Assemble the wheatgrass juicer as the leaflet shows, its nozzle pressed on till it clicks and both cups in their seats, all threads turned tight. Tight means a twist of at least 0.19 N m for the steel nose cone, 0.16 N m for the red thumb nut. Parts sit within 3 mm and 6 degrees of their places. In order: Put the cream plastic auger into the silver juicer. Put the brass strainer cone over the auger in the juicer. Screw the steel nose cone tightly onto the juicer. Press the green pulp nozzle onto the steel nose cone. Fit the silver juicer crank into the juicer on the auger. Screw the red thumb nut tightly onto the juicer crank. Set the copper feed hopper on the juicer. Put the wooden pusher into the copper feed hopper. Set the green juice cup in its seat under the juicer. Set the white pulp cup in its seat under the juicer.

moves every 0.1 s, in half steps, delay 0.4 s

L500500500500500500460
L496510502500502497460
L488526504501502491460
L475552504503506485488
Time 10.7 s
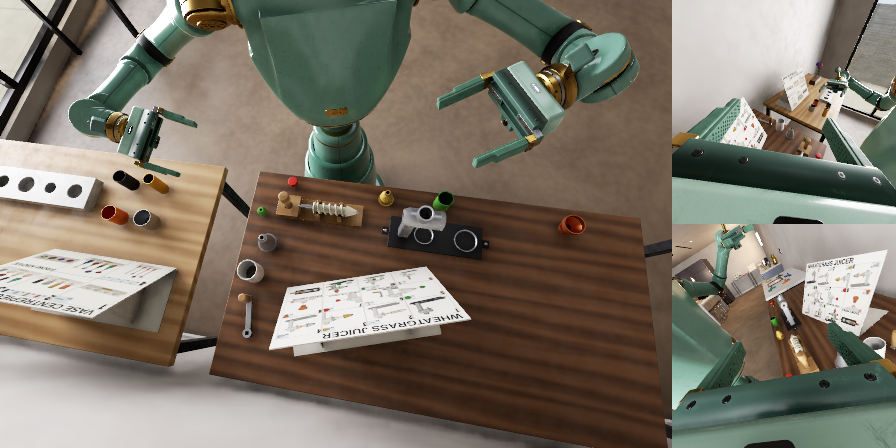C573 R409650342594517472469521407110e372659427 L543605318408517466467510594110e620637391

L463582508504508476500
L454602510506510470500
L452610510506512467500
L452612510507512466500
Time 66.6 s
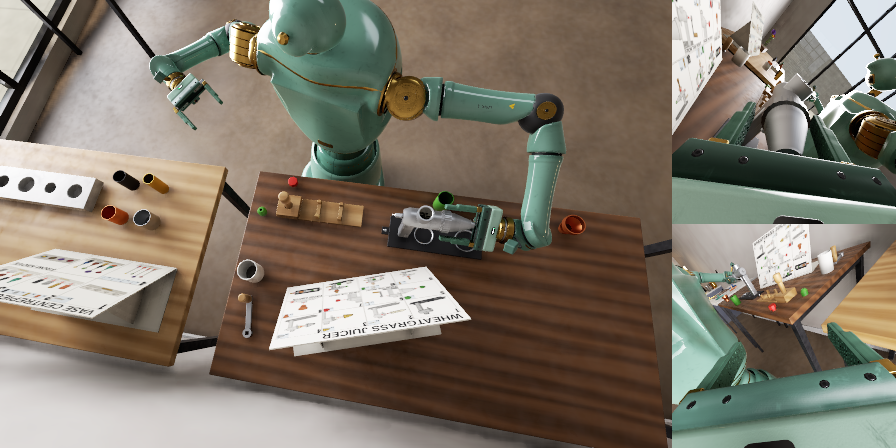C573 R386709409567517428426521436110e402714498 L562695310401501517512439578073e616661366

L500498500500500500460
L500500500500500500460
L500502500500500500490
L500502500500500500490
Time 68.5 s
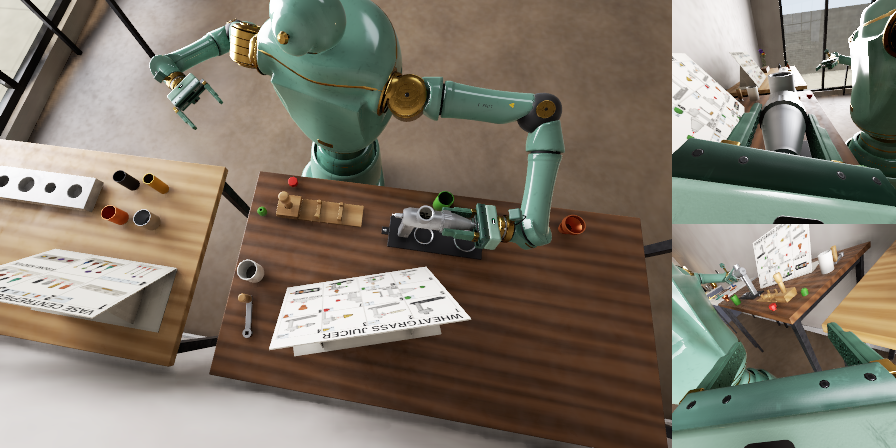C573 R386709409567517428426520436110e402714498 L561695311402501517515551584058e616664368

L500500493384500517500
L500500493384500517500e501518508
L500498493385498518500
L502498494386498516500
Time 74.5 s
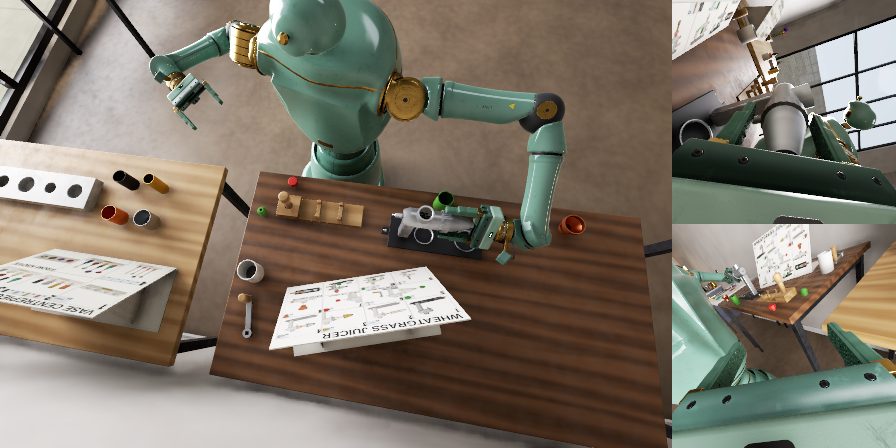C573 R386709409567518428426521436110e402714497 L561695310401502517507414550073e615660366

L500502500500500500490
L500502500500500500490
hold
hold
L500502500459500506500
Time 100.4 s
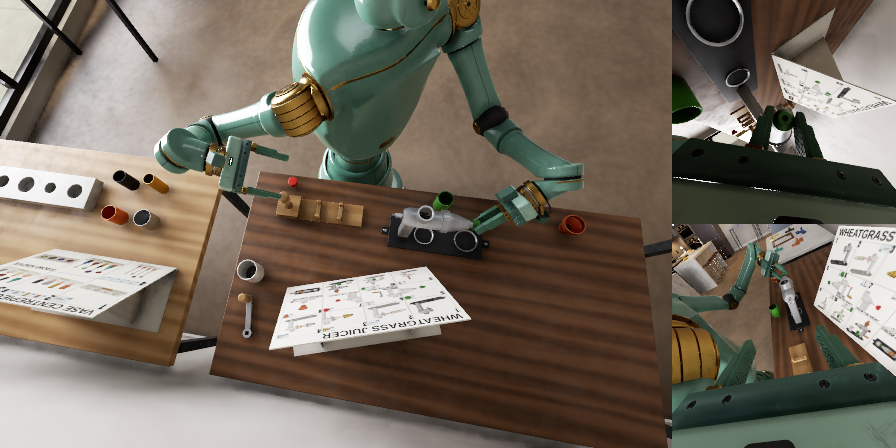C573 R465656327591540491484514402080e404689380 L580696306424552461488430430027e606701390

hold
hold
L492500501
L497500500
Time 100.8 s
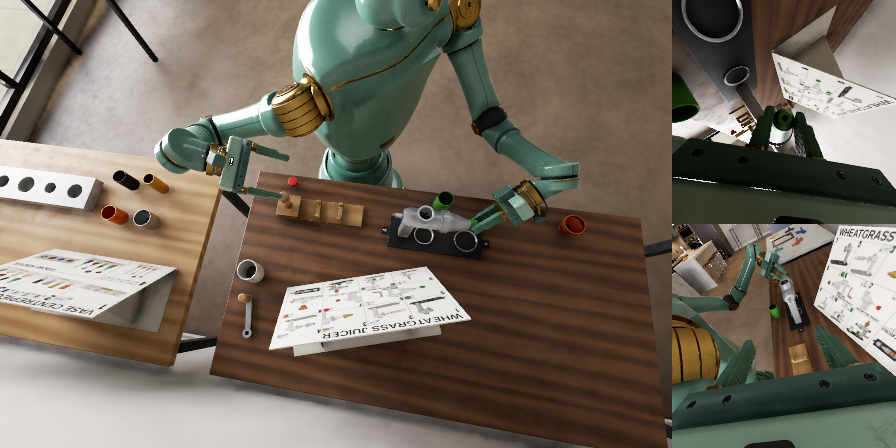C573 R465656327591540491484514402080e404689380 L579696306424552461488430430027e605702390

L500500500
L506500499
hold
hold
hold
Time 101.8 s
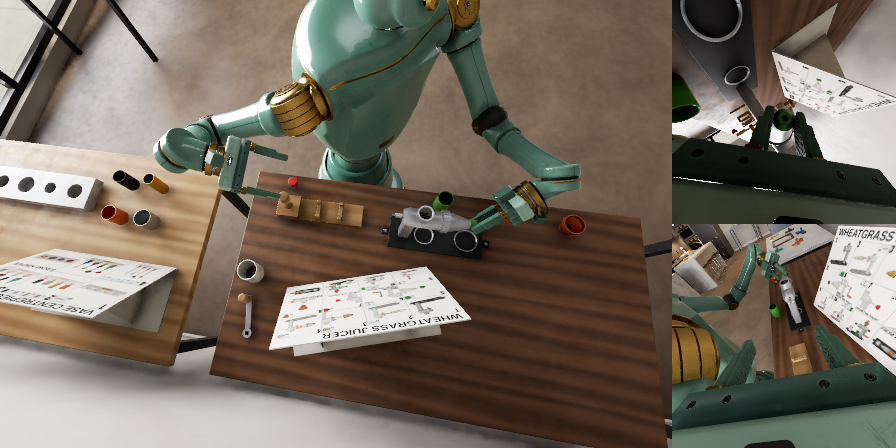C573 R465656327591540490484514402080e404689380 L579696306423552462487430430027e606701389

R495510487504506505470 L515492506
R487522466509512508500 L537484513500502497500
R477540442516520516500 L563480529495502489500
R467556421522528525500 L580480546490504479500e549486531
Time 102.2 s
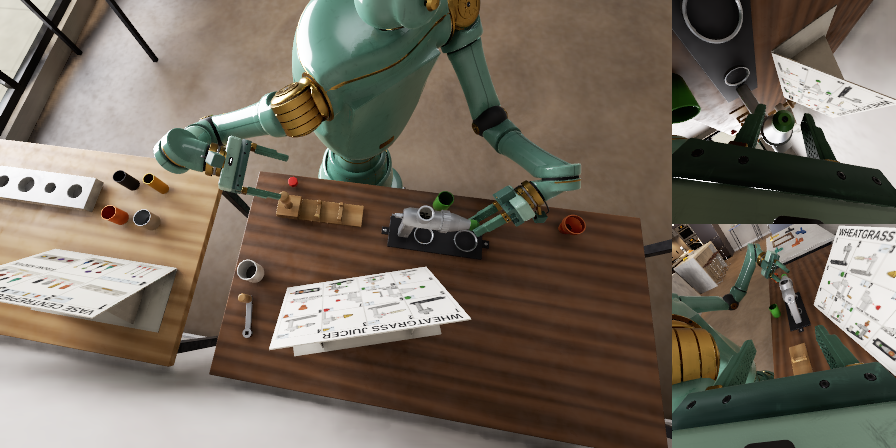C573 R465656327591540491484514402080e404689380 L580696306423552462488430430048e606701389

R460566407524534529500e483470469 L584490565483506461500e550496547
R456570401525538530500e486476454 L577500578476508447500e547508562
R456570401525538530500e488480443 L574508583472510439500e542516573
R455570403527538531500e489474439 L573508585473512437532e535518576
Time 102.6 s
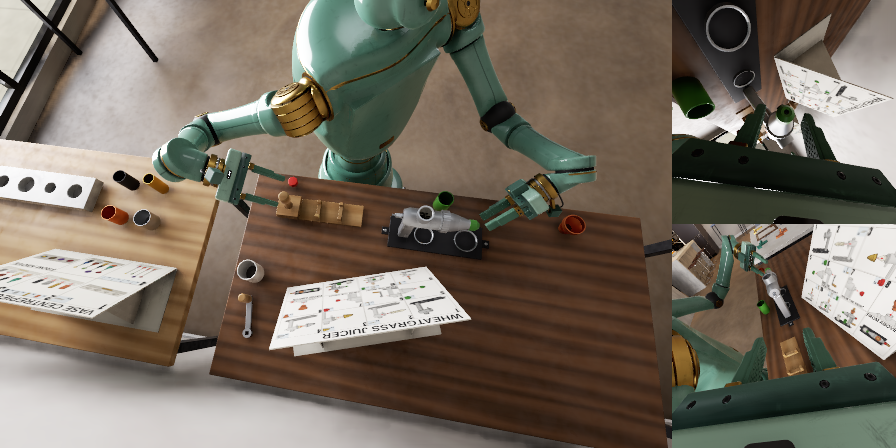C573 R462662318586548485472521406050e402686380 L589693310426555461483429432048e611699391

R456568401527538531500e493478429 L574508586474510436500e526520579
R455568403525538530500e497474427 L575508584471510436500e512528577
R454568405524538532500e502476423 L575506584471512436500e496534575
R454568405526538533500e506470419 L575504584472512435500e481542570
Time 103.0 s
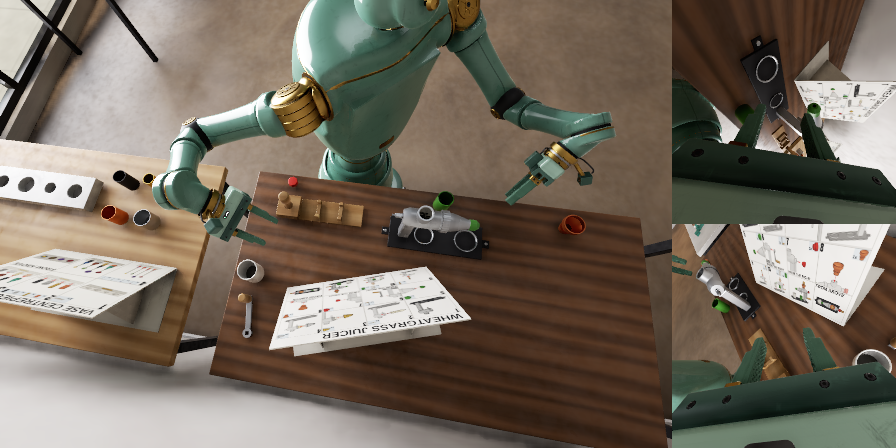C573 R452679295567571476442530424050e398678368 L608693328451573452448431449057e622701408

R456564406524538532500 L575502584472510435500e469546569
R455566408524536532500e520462409 L574502583473510437500e455552564
R455566408525536530500e529460403 L573498580473510437500
R455564408525536530500 L568498577473508440500
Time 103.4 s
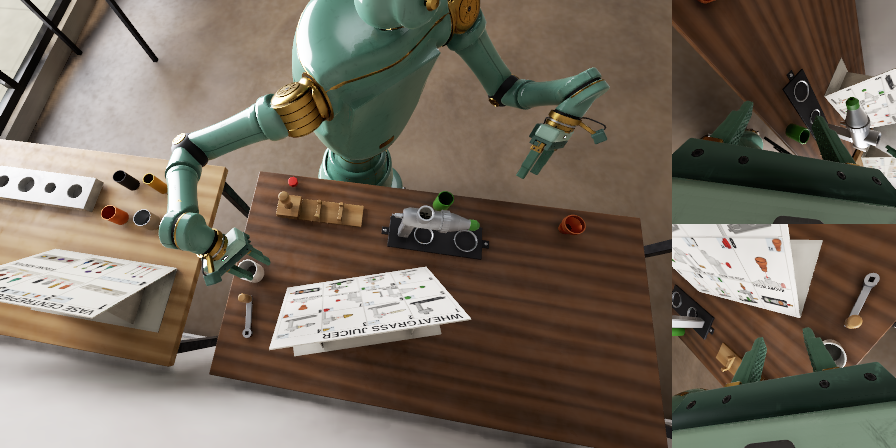C573 R444692277547585477421528445050e398674356 L622694343478577440421450465080e623706420

R455562410524536532500 L553500561482504453500
R459556418523534530500 L536502542488502468500
R469540437516526523500 L520502521
R476524457509518516500 L507502507499500494500
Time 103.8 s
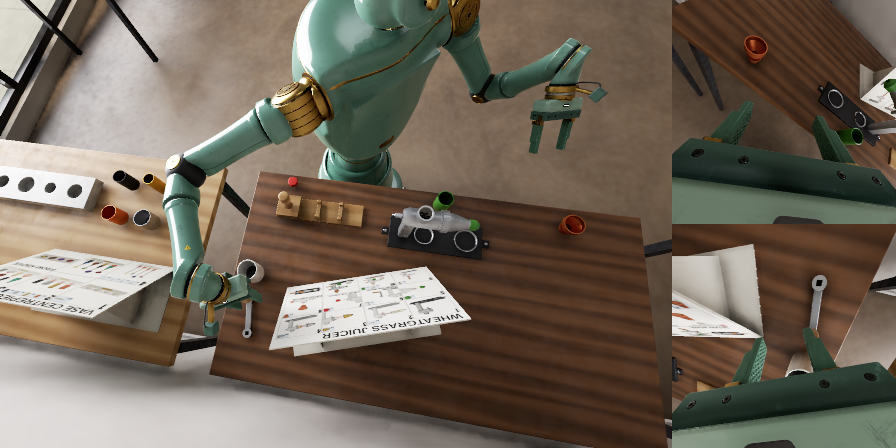C573 R435706257523596487406518472050e402666337 L638693360505566425404484479080e614717431

R486510478
R496502492500504503500 L499500502500500500500
hold
hold
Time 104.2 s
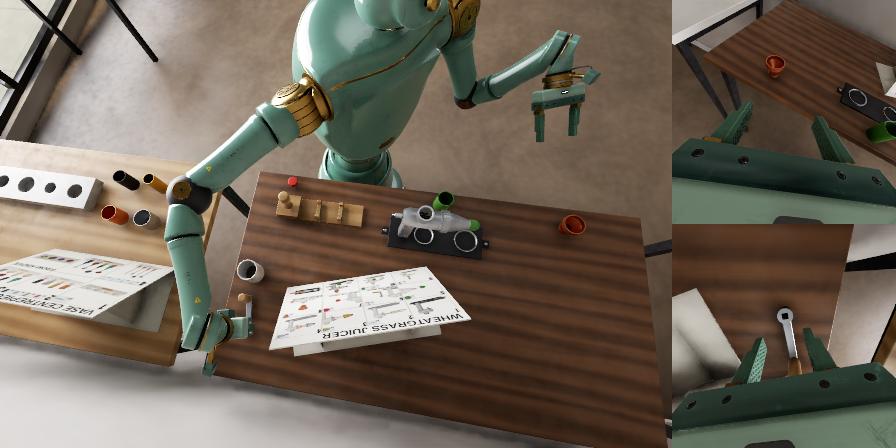C573 R428717242504600499400503494050e414653316 L644694367515558420402501482080e603723431

hold
hold
hold
R500496500
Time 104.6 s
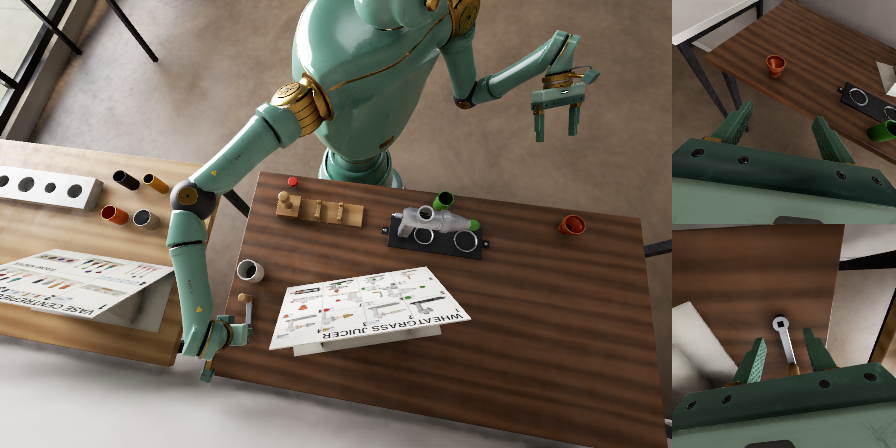C573 R427718240501600500400501498050e418650311 L644694368515558420402501482080e602723431

hold
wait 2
R503520500
R506540499499498502500e508494491
R506556499e517492483
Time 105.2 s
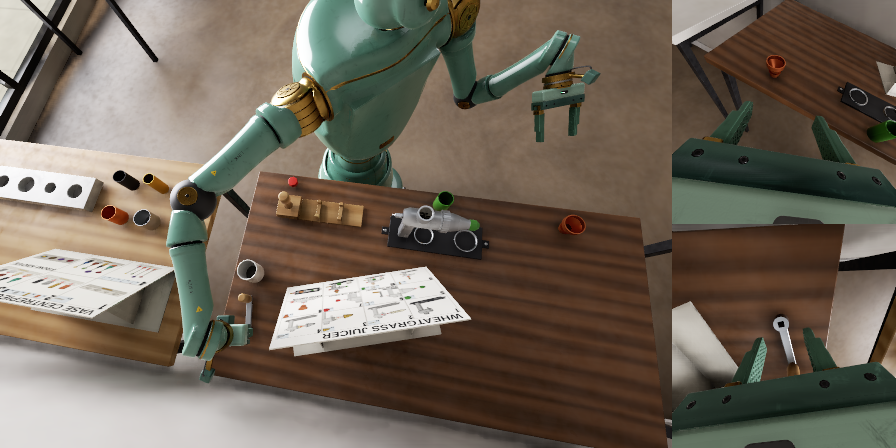C573 R427717240501600500400501498050e418650311 L644694368515558420402501482080e602723431

R504558498498498499500e522494479
R501546498
R501528498
R500512500 L499498502
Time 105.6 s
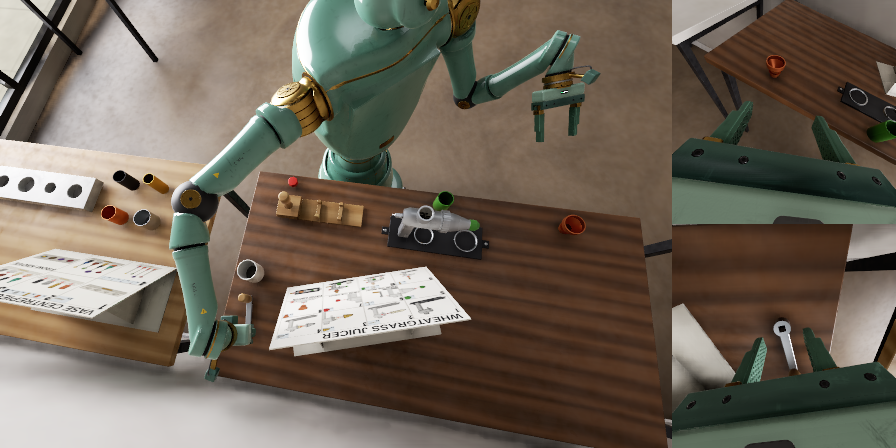C573 R428725240500600500400500497050e420649309 L644694368515558420402501482080e602723431

hold
hold
R499500502500500500460
R499500502500500500460
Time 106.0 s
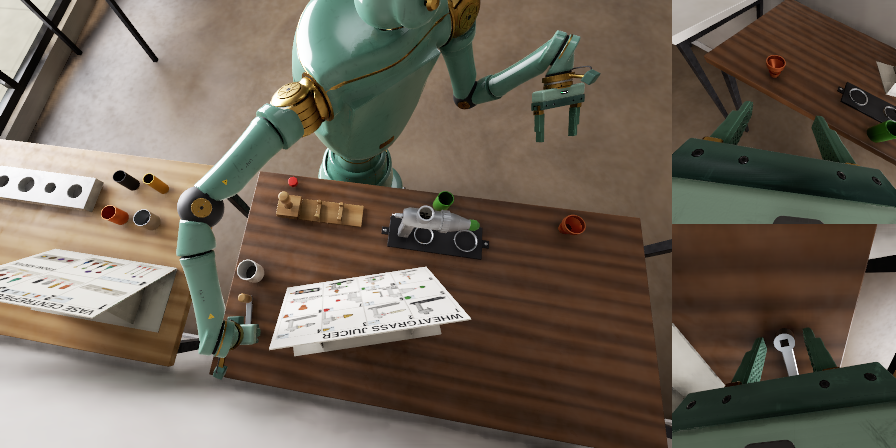C573 R428732239501600499400501496050e423649307 L644694368515558420402501482080e602723431

R499500502500500500462
R500498500
hold
hold
hold
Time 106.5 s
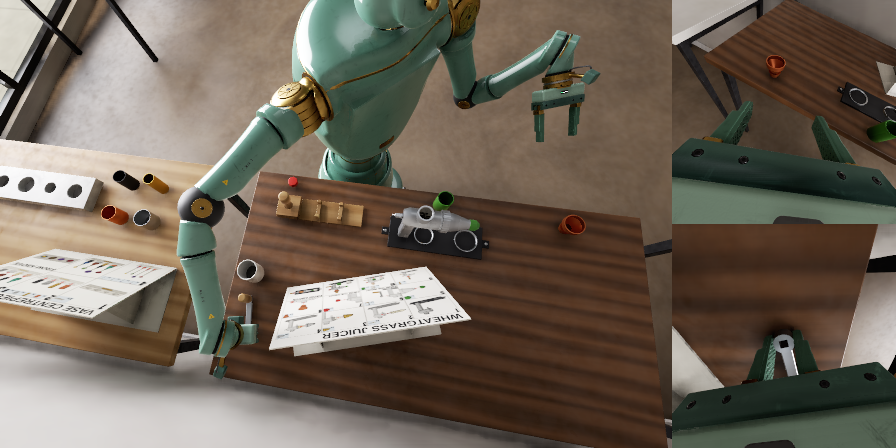C573 R428732239501600499400501496023e423649307 L644694368515558420402501482080e602723431

hold
R502484501
R503466502
R512442511496496495500
R527424521494488488500
R549414534486478478500
R567410544482472470500
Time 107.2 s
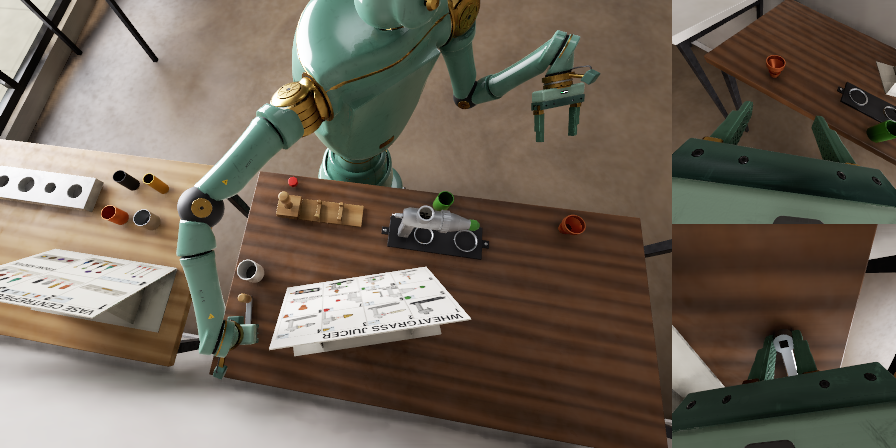C573 R428731239501600499400501496023e423649307 L644694368515558420402501482080e602723431

R575408550478470465500
R574406554478468465500
R576406555476466464500
R579406550476466464500
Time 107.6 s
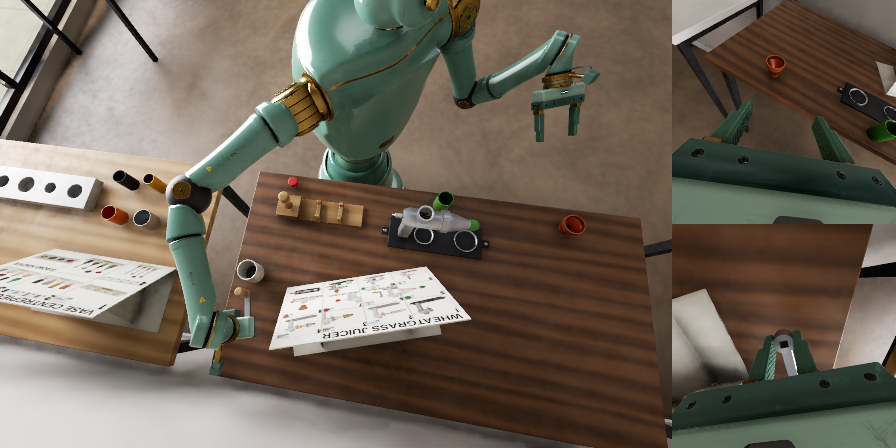C573 R435714244512599491402511485023e409661322 L644694368515558420402501482080e602723431

R588410534476464464500
R596414516476464464500
R602420498476466464500
R600424486477468467500
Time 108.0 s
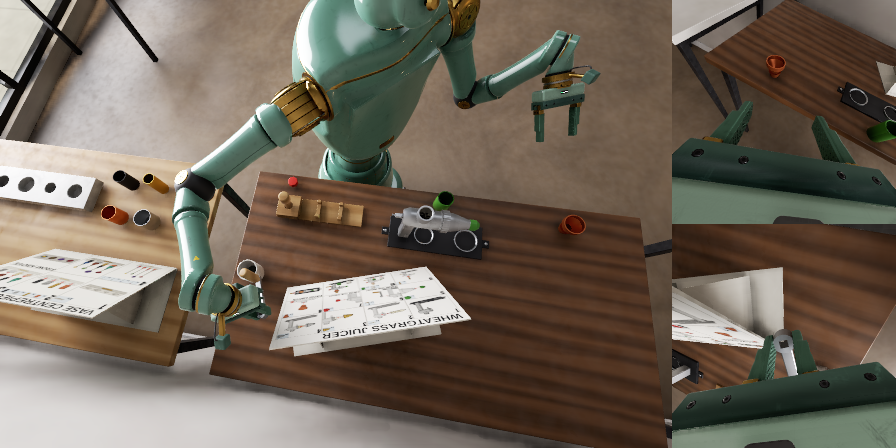C573 R449697254536592481411527462023e407671329 L644694368515558420402501482080e602723431

R578442486482476473500
R553460491487484481500
R525480496492492490500
hold
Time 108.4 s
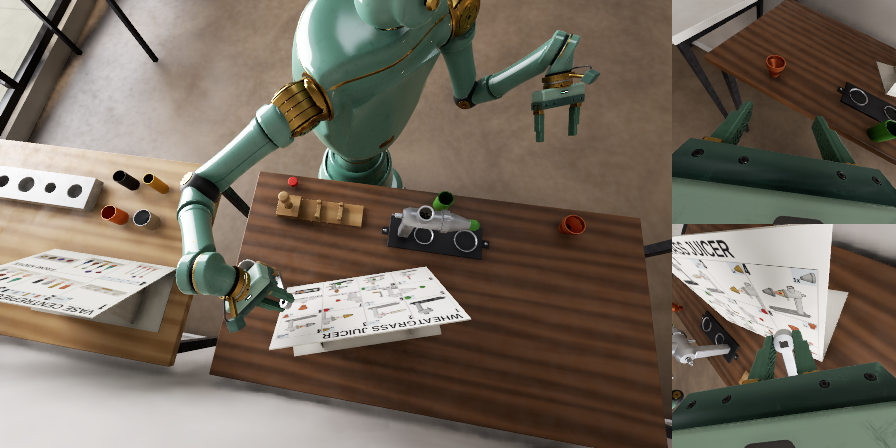C573 R470677258564574479435538435023e410673326 L644694368516558420402501482080e602723431

hold
hold
hold
B500502498
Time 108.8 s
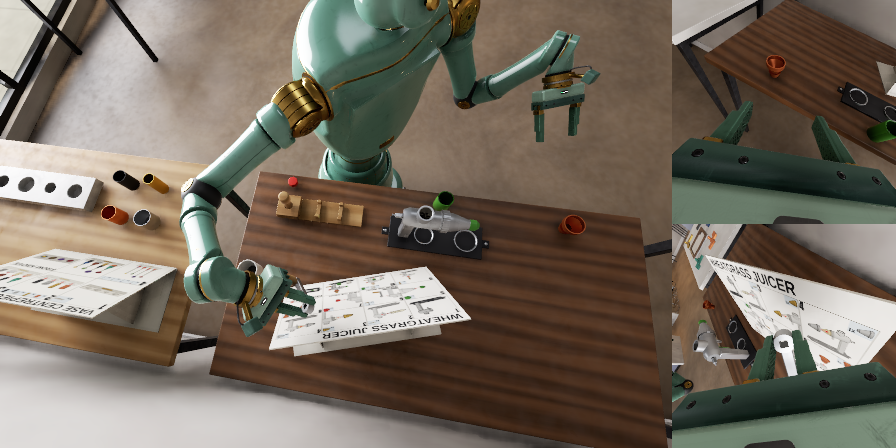C573 R480670256574565480446539426023e411671323 L644694368515558420402501482080e602723431

B499509492
B497518482
B496528473
B495536465
B494544457
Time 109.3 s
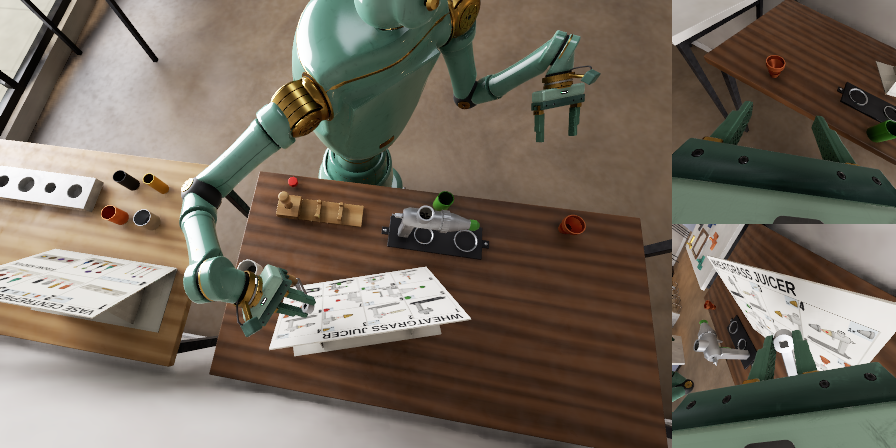C573 R479670256574564480445539426023e411671325 L644694367515559420402501483080e604723431

B494550451
R502496504 B494554447
B493555446
B493556445
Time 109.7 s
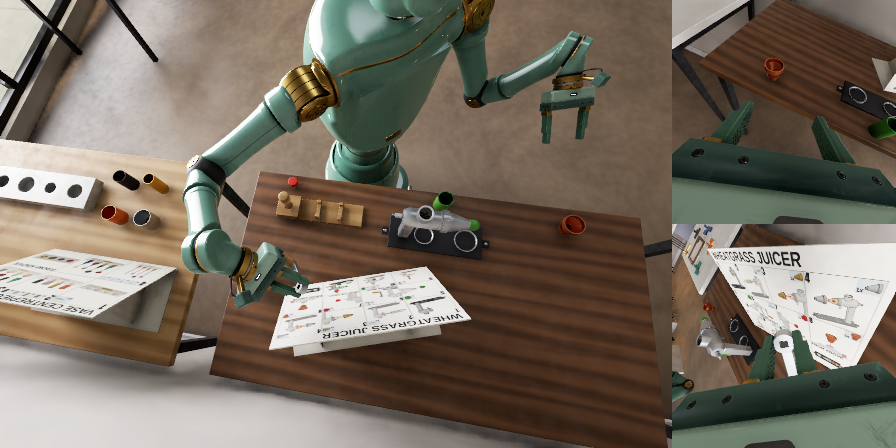C573 R474670271571564472438539432023e413671345 L649694364507558419400501492080e615723432

B494555447
B494552449
B494546455
B495539462
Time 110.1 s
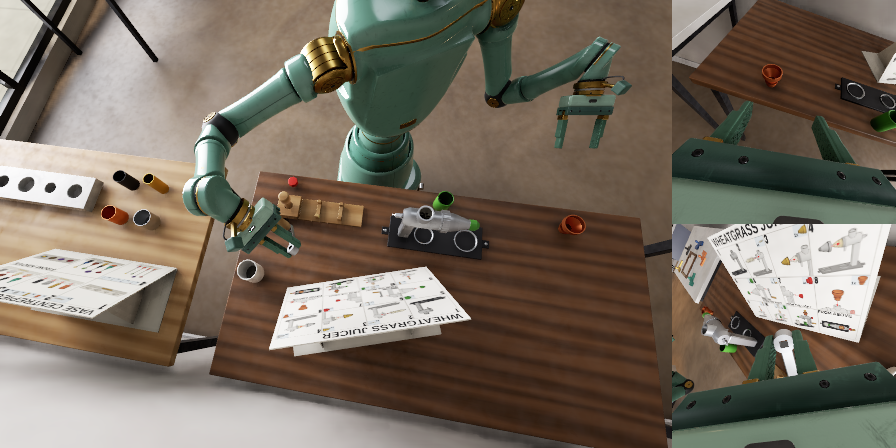C573 R469670294566564461428539442023e420671376 L657694358494558419400501508080e633723430

B496531470
B497522478
B498512488
hold
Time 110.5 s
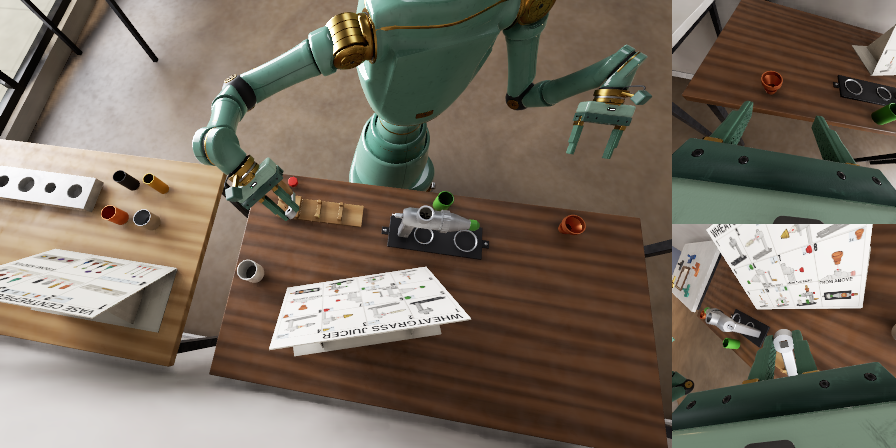C573 R468670312561564454422539451023e428671397 L662694353484558420402501520080e645723428

hold
hold
hold
hold
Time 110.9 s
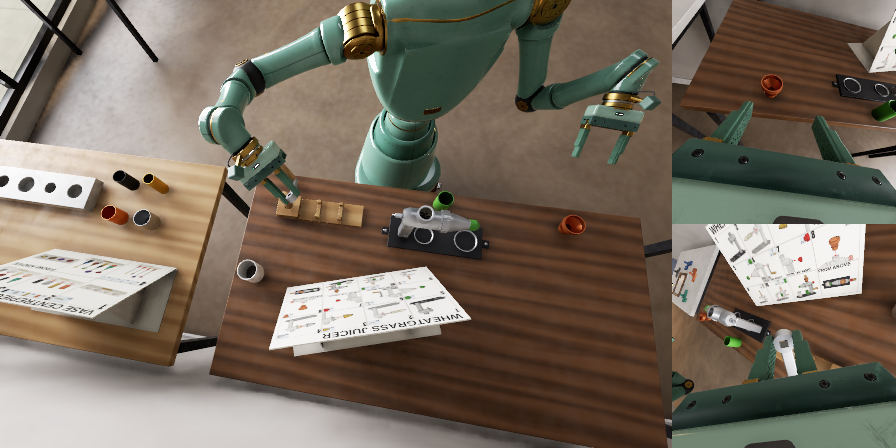C573 R468670319558564450419539456023e434671409 L664694350480558421403501525080e653723425

hold
hold
R516504499495494497500
R536512498486488493500
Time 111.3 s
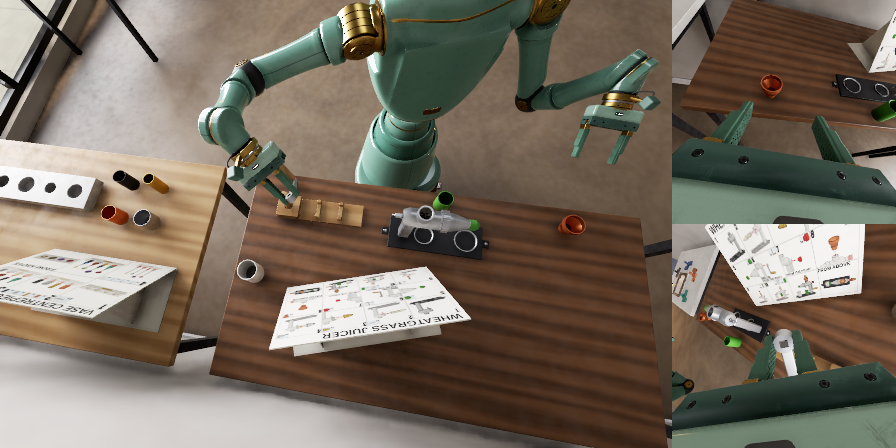C573 R468670319558564451419539456023e434671409 L664694350480558421403501525080e653723425

R562524495476478486500
R585534493465468480500
R601540495460462477500
R607542497457460475500
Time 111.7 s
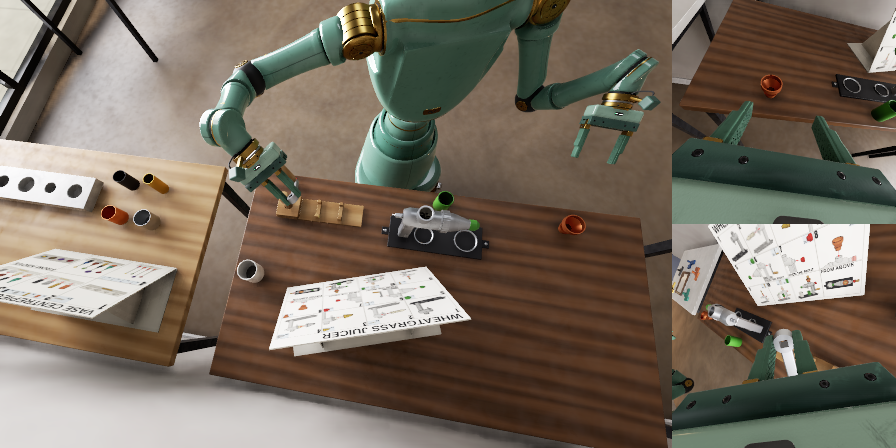C573 R471671319562561450422539451023e434674409 L664694350480558421403501525080e653723425

R610542496455460474500
R607540497455460474500e566584468
R606540498457460475500e573576461
R605540500458460476500e574564457
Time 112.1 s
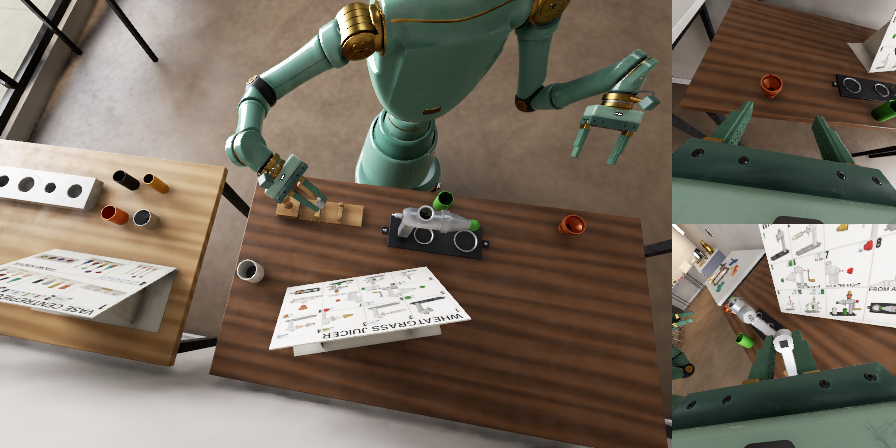C573 R490680317581537455443532424023e441689408 L664694350480558421403501525080e653723425

R596534499465468480500
R583528499473476483500
R559516500484486491500
R533506498493494495500
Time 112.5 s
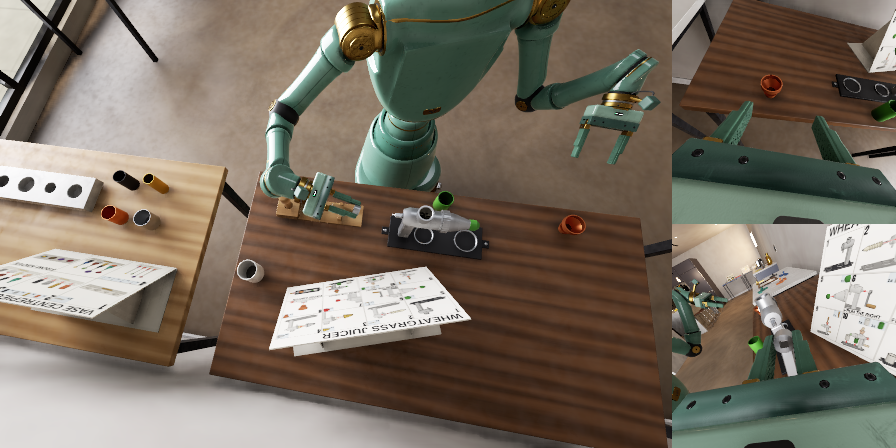C573 R512689316596509473472512405023e456705400 L664694350480558421403501525080e653723425

R513500499498498499500
hold
hold
hold
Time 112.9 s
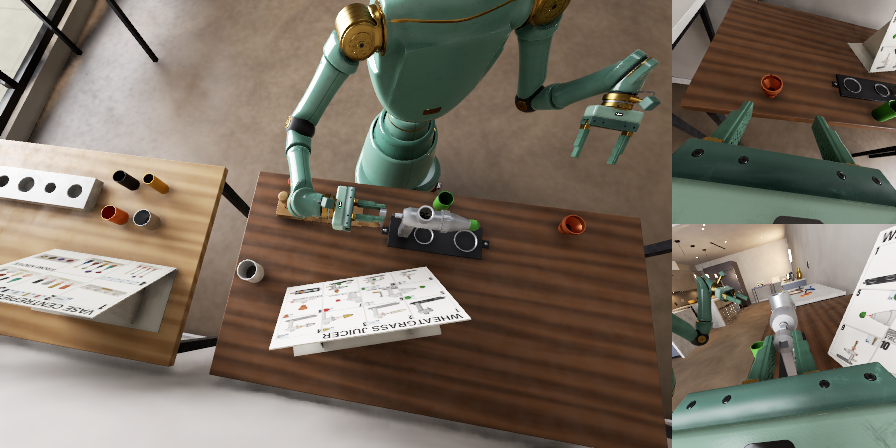C573 R525693315599498484484500401023e464710395 L664694350480558421403501525080e653723425

hold
hold
hold
R499500502
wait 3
R507498500499500502500
R514498500500500503500
R520498499
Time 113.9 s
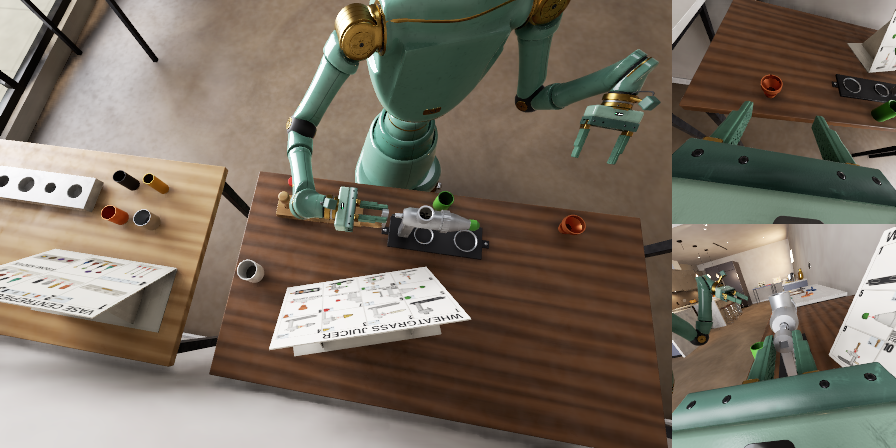C573 R525693315599498484484500401023e464710395 L664694350480558421403501525080e653723425

R521498498
R521498498
R520498499
R518498498
R517500497
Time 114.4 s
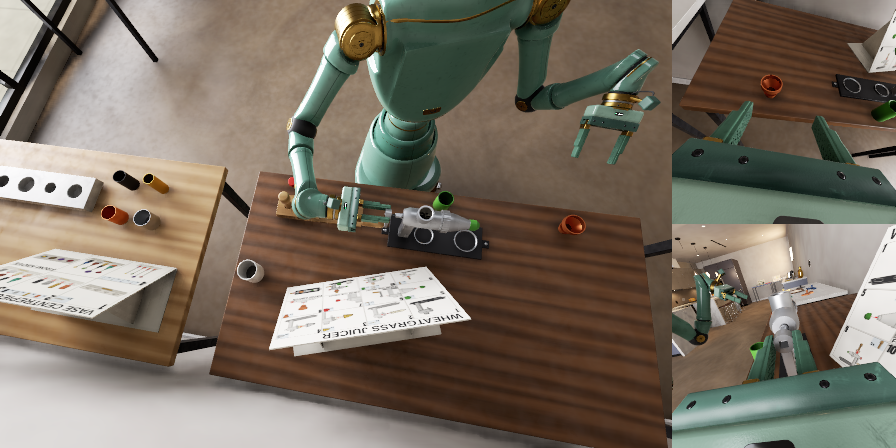C573 R528693315599500484484500401023e465710394 L664694350480558421403501525080e653723425

R516500499
R512500501
R507498500
hold
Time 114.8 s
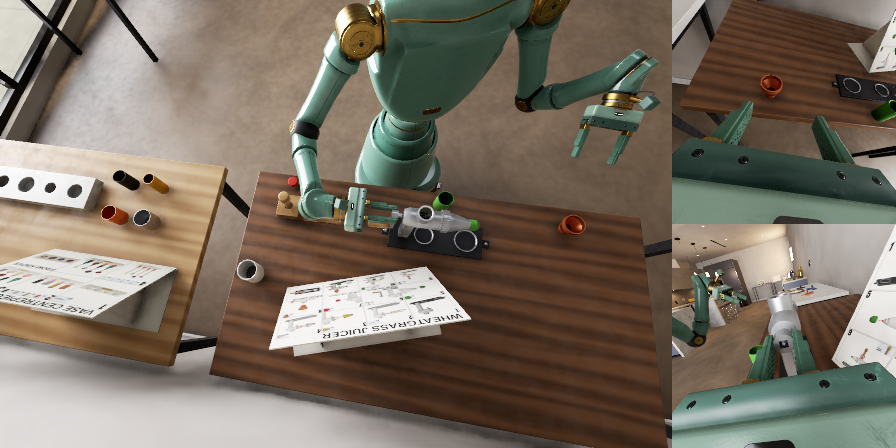C573 R532693314599500484484500401023e467711392 L664694350480558421403501525080e653723425

hold
hold
hold
hold
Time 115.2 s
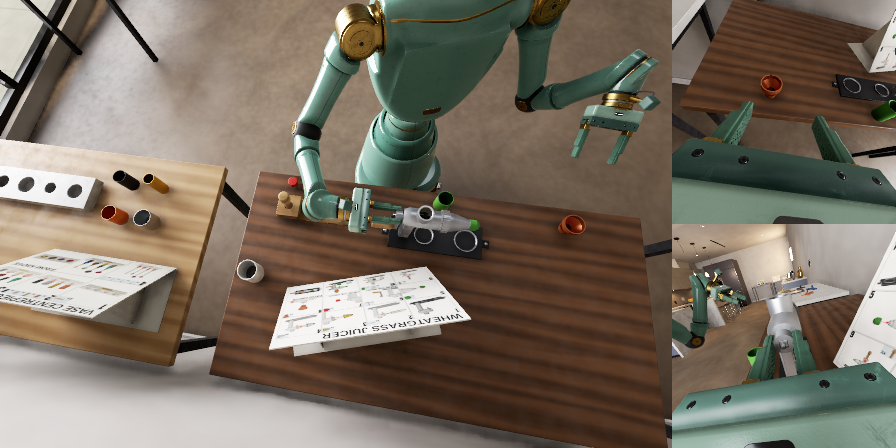C573 R534693314599500484484500401023e468711392 L664694350480558421403501525080e653723425

R502498501
hold
hold
R502498501500500500521
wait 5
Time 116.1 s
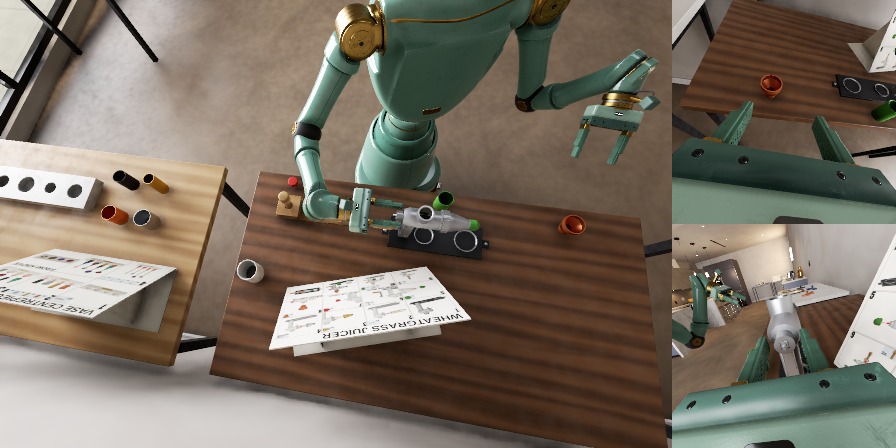C573 R535693314599500484484500401044e468711392 L664694350480558421403501525080e653723425

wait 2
R482500505
R463500508502502501500
R436504514505506506500
R416510522510510514500
R409520532521516526500e433468558
R414528540530522538500e429458567
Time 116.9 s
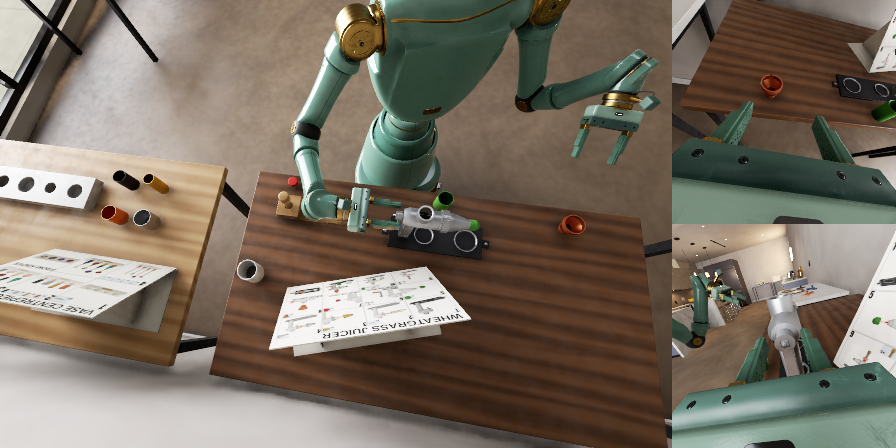C573 R531693315599500484484501401044e466711393 L664694350480558421403501525080e653723425

R416534544535528544500
R418534545537530545513
R416536547538530546500
R415536548538528546500
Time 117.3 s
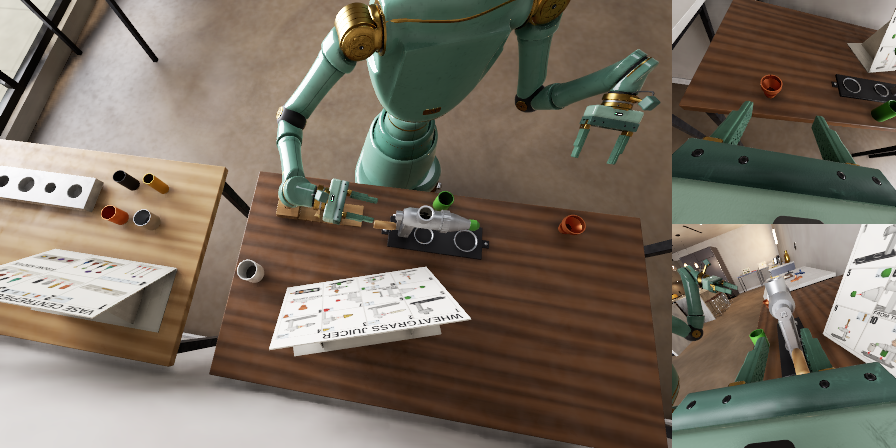C573 R516696320596516476474508404044e457707401 L664694350480558421403501525080e653723425

R414534550537528548500e460436543
R413532552537530548500e470444535
R410532552540530547500e475448529
R409530554540530547500e479446517
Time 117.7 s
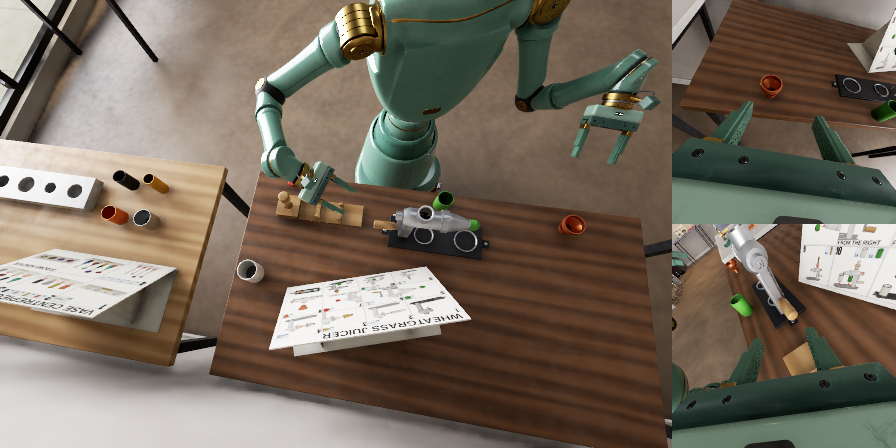C573 R498703329578552466450521416057e443694416 L664694350480558421403501525080e653723425

R408530555539530549500
R410528556537530548500
R412526556538530546500
R417522552535528544500
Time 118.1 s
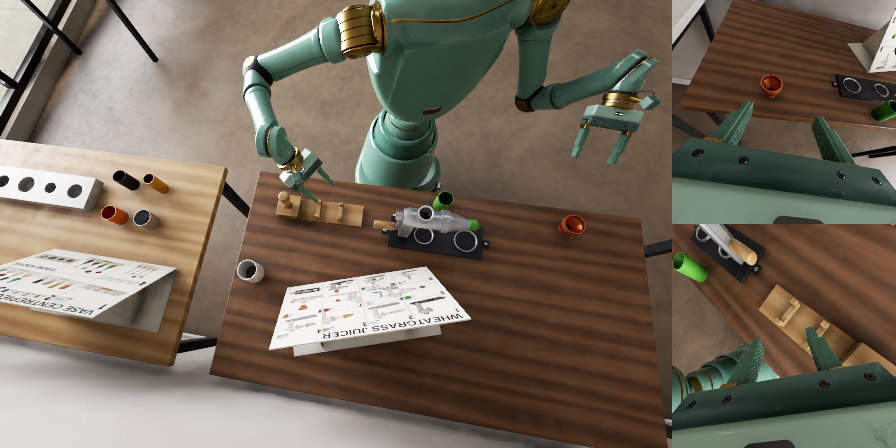C573 R481710340549582471427521435057e436682424 L664694350480558421403501525080e653723425

R437516541528520534500
R458510529518514523500
R478506514511508512500
hold
